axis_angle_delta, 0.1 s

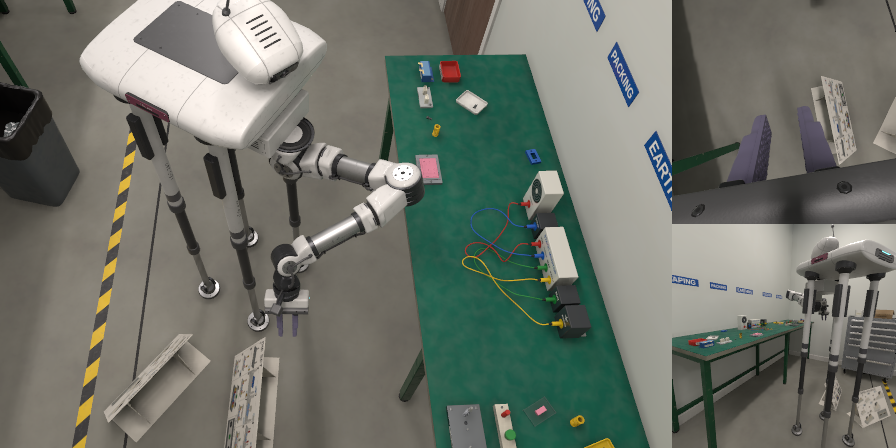R 480 -405 951, 26 -43 -86, -87 -50 -1, 26. Base. Camera 811 -808 2375, -23 46 -86, 86 50 3

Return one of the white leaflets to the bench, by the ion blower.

position: 0.0 0.0 -2.7
base: 0.0 0.0 0.0
